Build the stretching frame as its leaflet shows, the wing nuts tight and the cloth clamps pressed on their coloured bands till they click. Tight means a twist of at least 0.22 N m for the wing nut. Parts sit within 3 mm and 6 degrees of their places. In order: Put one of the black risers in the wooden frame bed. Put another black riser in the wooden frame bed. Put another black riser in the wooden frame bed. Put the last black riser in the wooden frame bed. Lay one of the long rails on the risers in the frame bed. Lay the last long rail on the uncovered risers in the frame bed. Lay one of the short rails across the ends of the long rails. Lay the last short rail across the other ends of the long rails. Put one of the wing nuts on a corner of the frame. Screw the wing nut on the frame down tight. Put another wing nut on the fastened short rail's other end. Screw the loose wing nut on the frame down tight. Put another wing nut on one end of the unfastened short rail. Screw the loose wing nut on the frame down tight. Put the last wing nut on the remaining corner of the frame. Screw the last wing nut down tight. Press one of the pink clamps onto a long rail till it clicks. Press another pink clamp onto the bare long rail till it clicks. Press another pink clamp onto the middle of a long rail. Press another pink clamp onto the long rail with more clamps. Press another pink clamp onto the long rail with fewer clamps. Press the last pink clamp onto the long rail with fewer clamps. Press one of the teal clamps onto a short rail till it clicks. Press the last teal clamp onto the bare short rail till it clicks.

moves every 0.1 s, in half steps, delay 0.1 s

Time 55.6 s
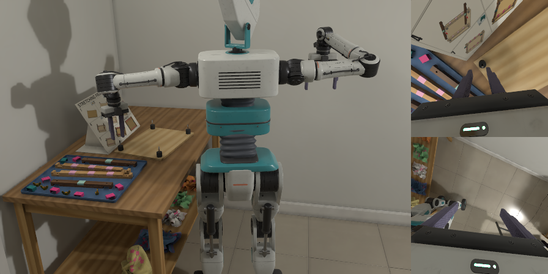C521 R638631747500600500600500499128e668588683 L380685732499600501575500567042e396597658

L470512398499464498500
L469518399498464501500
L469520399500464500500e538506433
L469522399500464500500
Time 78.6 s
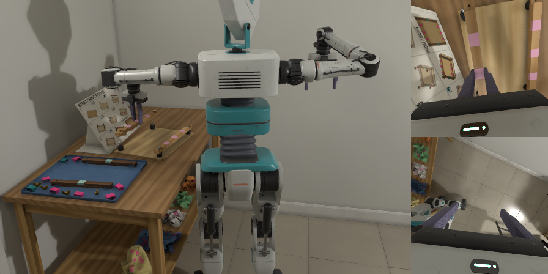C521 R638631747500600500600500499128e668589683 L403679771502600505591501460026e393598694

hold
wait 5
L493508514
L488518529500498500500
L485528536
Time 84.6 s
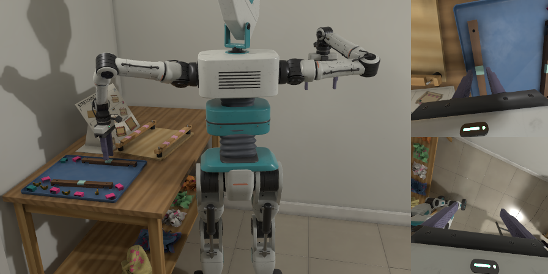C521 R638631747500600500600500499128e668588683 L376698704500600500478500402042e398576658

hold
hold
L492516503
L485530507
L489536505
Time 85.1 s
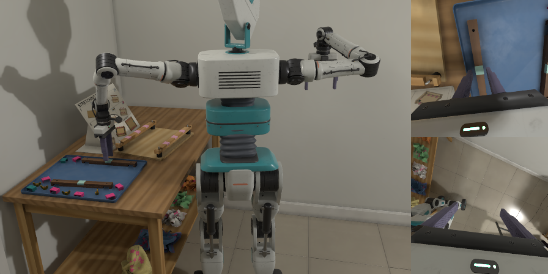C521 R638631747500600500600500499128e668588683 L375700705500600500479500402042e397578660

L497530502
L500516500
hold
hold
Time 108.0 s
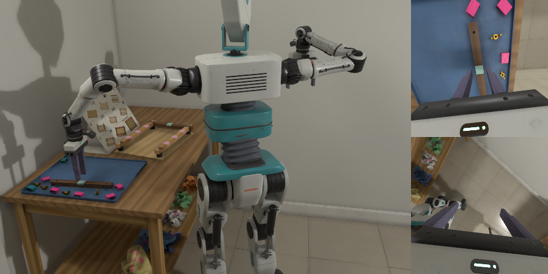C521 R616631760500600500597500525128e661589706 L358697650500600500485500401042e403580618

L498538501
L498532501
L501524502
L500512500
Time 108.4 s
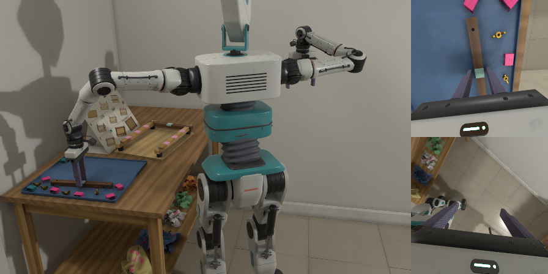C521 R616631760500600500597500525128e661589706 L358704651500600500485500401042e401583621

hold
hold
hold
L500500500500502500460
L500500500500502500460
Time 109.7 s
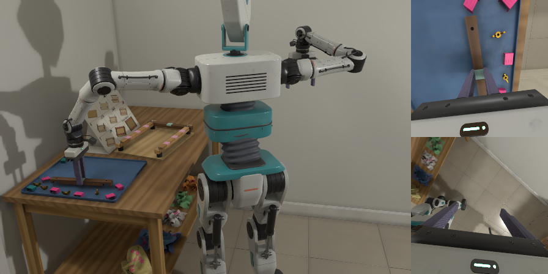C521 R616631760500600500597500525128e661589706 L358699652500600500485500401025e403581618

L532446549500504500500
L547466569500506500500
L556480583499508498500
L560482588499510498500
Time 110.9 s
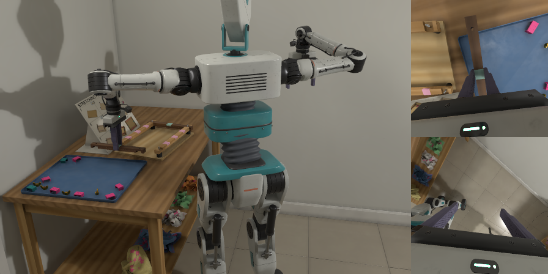C521 R616631760500600500597500525128e661589706 L393683703500600500467500406025e395589633

L556484583500508500500
L552484578502508499500
L544486566502506499500
L535490550500504500500
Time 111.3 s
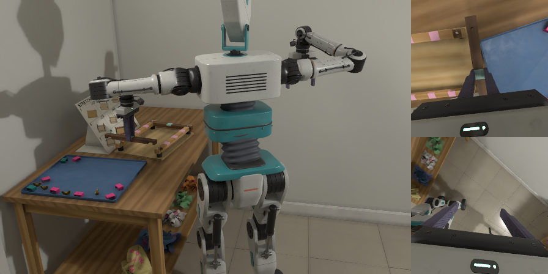C521 R616631760500600500597500525128e661589706 L405679720500600500462500408025e393599646

L522494531
L509496514502502499500
hold
L499500498
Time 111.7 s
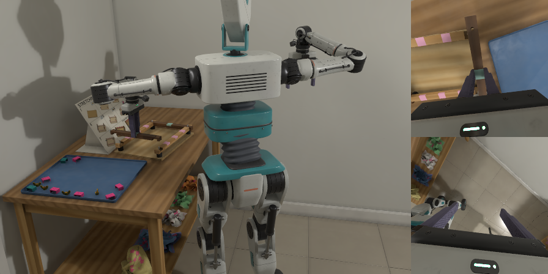C521 R616631760500600500597500525128e661589706 L407678724500600501461501408025e393602650

hold
hold
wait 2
L505514509
L510530520
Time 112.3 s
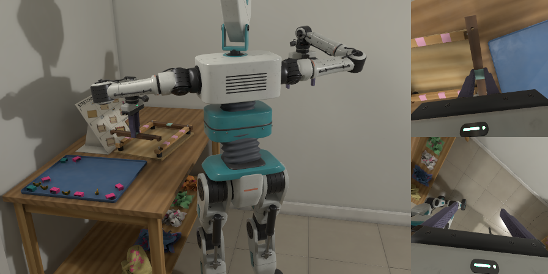C521 R616631760500600500597500525128e661589706 L408680725500600501461501408025e393602651

L512542524498500501500e501518529
L511544522
L506540513
L501536504
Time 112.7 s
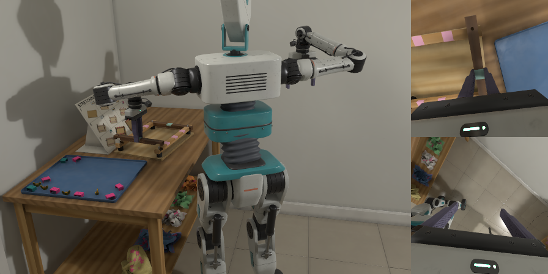C521 R616631760500600500597500525128e661589706 L410689729500600500461500408025e393607657

L500528500
L500520500
L500510500
hold
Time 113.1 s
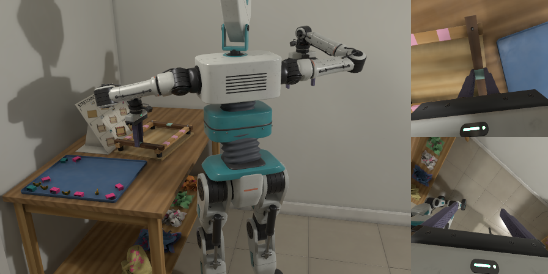C521 R616631760500600500597500525128e661589706 L410694729500600500461500408025e394608658

hold
L500508500
L500514500
L500516500
L500512500
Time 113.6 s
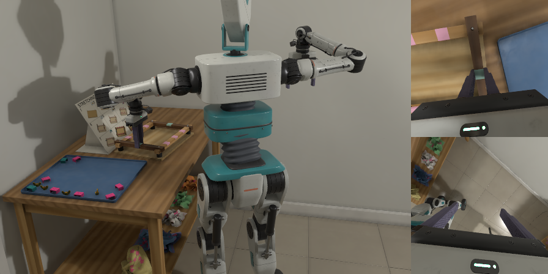C521 R616631760500600500597500525128e661589706 L410696729500600500460500408025e394609658

L500508500
hold
hold
L500502500500500500514
L500502500500500500513
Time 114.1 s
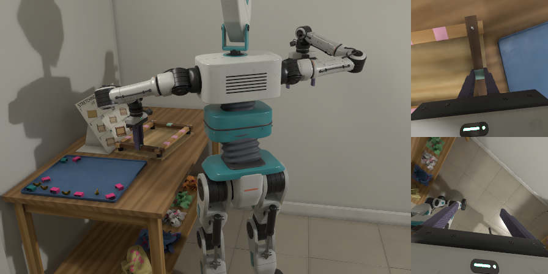C521 R616631760500600500597500525128e661589706 L410697729500600500460500408025e394609658

hold
hold
hold
hold
L499488498
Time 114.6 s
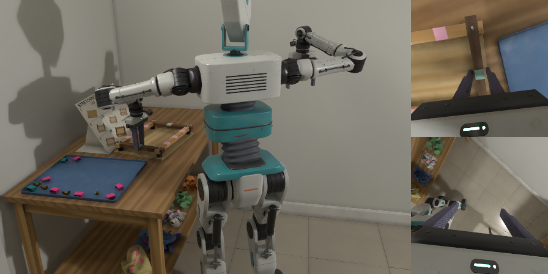C521 R616631760500600500597500525128e661589706 L410697729500600500460500408038e394609658

L499466498
L498448492500496500500
L493438479500488500500
L488450462500478500500
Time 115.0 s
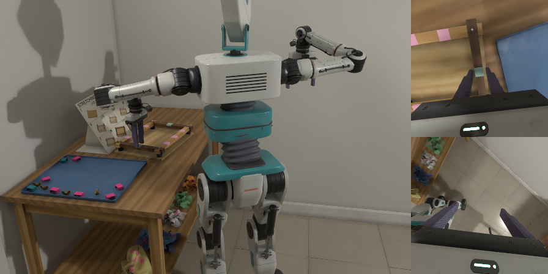C521 R616631760500600500597500525128e661589706 L409689728500600500463500407038e393605654

L485476446500468500500
L481496439499462498500
L479504435499462498500
L479506435500462500500
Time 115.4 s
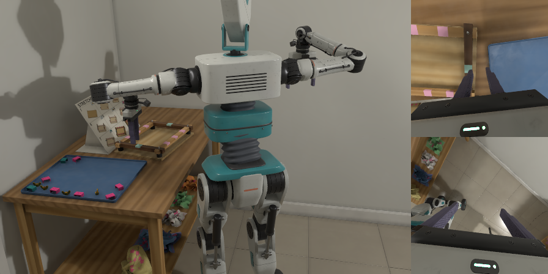C521 R616631760500600500597500525128e661589706 L406684716500600501487501401038e393597642

L481508435500462500500
L481508435499462498500
L479508435499462498500
L479508435500464500500
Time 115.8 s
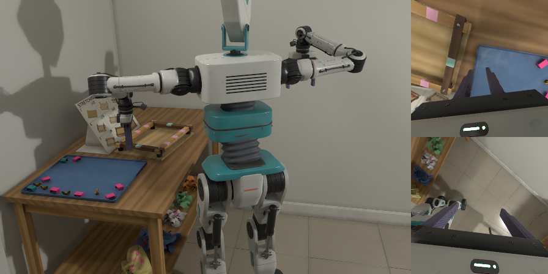C521 R616631760500600500597500525128e661589706 L401686702500600501515501401038e396587631

L480508437498464501500
L480508437498462501500e519470462
L479510435500462500500
L479508435500462500500
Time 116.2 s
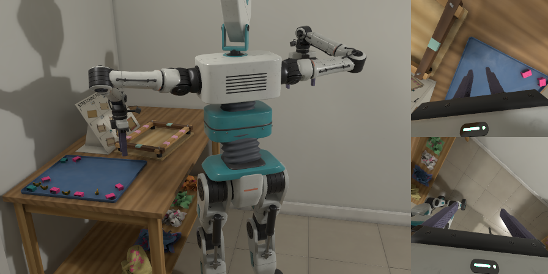C521 R616631760500600500597500525128e661589706 L397688688499600500543501410038e401579623

L479508435499462498500
L480508437499462498500
L479508435500462500500
L479508435500464500500
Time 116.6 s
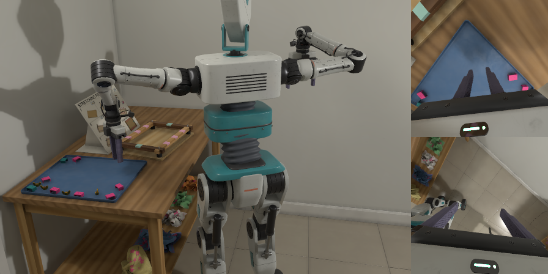C521 R616631760500600500597500525128e661589706 L392690674500600500567500426038e406572617

L479508435500464500500
L480510437500462500500e520486477
L480508437500462500500
L479508435500462500500
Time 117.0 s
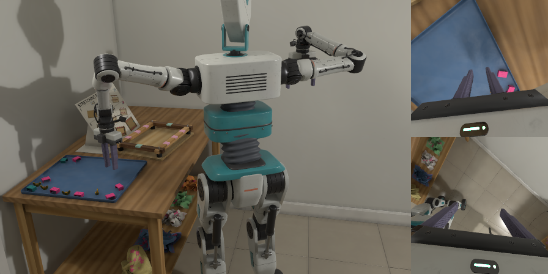C521 R616631760500600500597500525128e661589706 L388692660500600501585501448038e410569612

L481508435500462500500
L480508437498462501500
L480508437498462501500
L481508439500464500500
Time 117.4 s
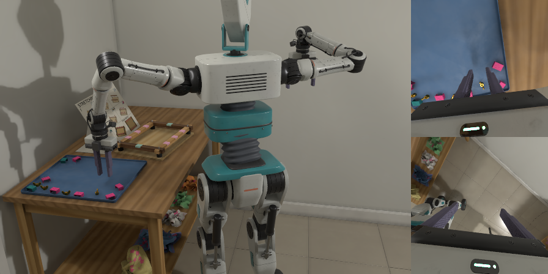C521 R616631760500600500597500525128e661589706 L384693645499600500597501474038e413567609

L481508441500466500500
L484514450500472500500
L488522464500480500500
L493520477500488500500
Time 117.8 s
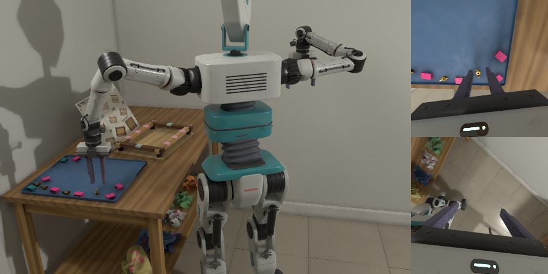C521 R616631760500600500597500525128e661589706 L380696634500600501600500498038e415568607

L497510490
hold
L500500500498500501500
hold
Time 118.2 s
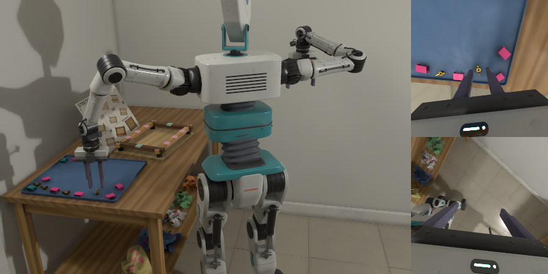C521 R616631760500600500597500525128e661589706 L379698632500600501600500501038e414569607

hold
hold
hold
L496516501
L494532500
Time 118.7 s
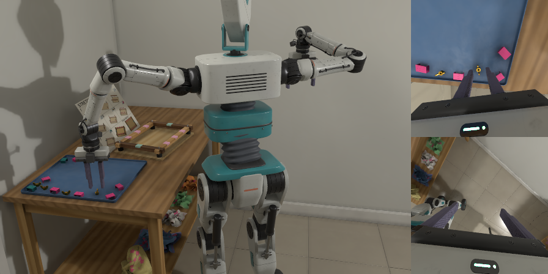C521 R616631760500600500597500525128e661589706 L379698632499600500600501502038e413569607

L496536501
L498528501500498500500
L500516500
L499504498500500500500
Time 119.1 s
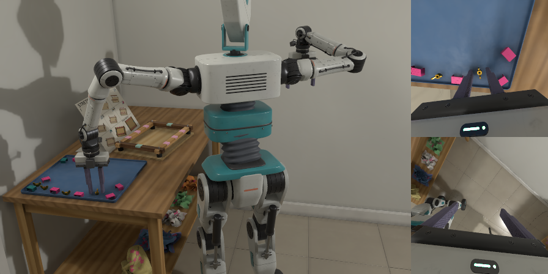C521 R616631760500600500597500525128e661589706 L378705632500600500600500502038e410573610

L500500500
hold
L500500500500500500462
hold
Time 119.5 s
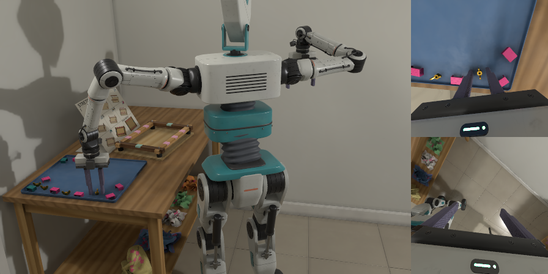C521 R616631760500600500597500525128e661589706 L378705632500600500600500502038e410573610

L500500500
hold
hold
hold
L500496500
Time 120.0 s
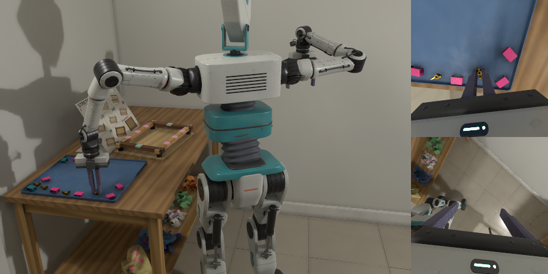C521 R616631760500600500597500525128e661589706 L378705632500600500600500502014e410573610

L500478500
L503458503
L512446519500502500500
L524446543500506500500
